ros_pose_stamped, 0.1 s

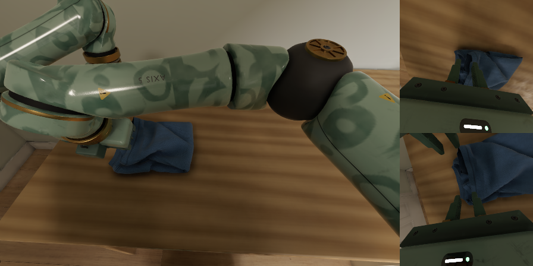R 438 209 892, 37 19 -91, 3 -98 -19, 26. L 555 228 893, -8 0 -100, 3 -100 0, 26. Base. Head 3 50. Camera 222 4 1200, 64 3 -77, 5 -100 0
right_pose: {position: {x: 0.4380, y: 0.2090, z: 0.8923}, orientation: {x: -0.977, y: 0.005, z: -0.189, w: 0.096}}
right_gripper: {position: 0.0259}
left_pose: {position: {x: 0.5549, y: 0.2278, z: 0.8929}, orientation: {x: 0.999, y: 0.016, z: -0.038, w: 0.000}}
left_gripper: {position: 0.0258}
base: {forward: 0.0000, left: 0.0000, turn_left: 0.000}
head: {pan: 0.051, tilt: 0.872}

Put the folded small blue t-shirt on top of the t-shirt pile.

right_pose: {position: {x: 0.4378, y: 0.2062, z: 0.8937}, orientation: {x: -0.977, y: 0.005, z: -0.189, w: 0.095}}
right_gripper: {position: 0.0359}
left_pose: {position: {x: 0.5547, y: 0.2249, z: 0.8942}, orientation: {x: 0.999, y: 0.016, z: -0.038, w: 0.001}}
left_gripper: {position: 0.0358}
head: {pan: 0.048, tilt: 0.870}
